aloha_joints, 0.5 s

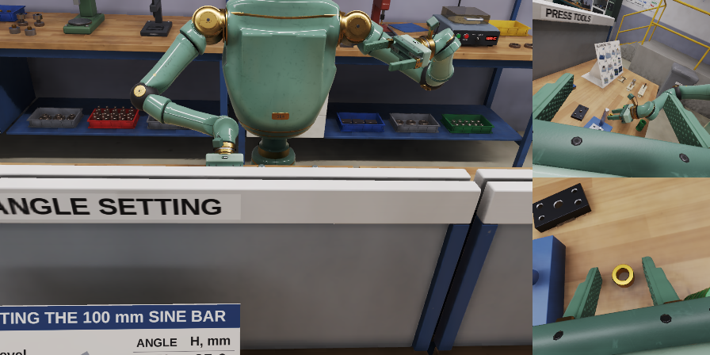R joints 39 46 -74 117 21 -82 -77, 474 -192 23, 75 0 -66, -1 -100 0, 50. L joints 28 60 3 119 -70 66 -49, 423 225 427, 32 -94 -7, -93 -33 13, 110. Torso joints 384. Base. Camera 1631 -187 806, -84 8 -53, 7 100 4
[0.492, 1.044, 0.056, 2.078, -1.220, 1.155, -0.862, 1.00, 0.680, 0.802, -1.283, 2.041, 0.363, -1.437, -1.336, 0.46, 0.384, 0.000, 0.000, 0.000]

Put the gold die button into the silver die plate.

[0.491, 1.043, 0.056, 2.078, -1.220, 1.155, -0.863, 1.00, 0.683, 0.805, -1.284, 2.042, 0.366, -1.432, -1.342, 0.00, 0.384, 0.000, 0.000, 0.000]
